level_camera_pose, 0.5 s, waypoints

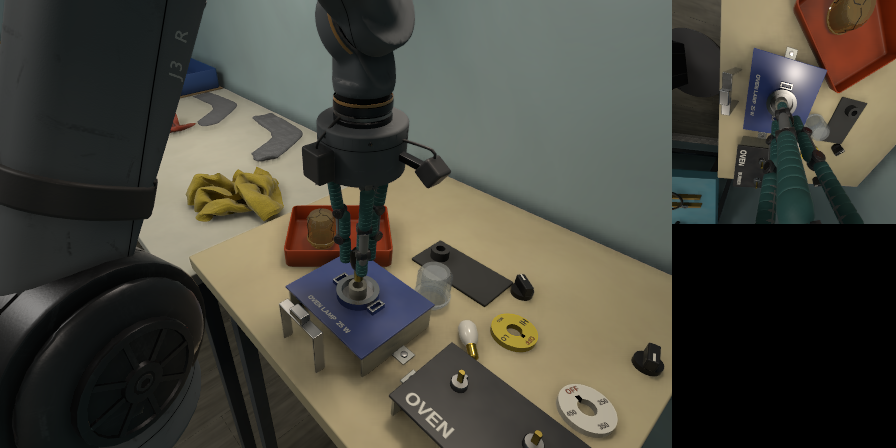R 24 357 429, -1 100 2, -12 -2 99, 24. Camera 474, -1 58 82, 100 2 0
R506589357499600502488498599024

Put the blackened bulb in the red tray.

R506583371480596519572501570019
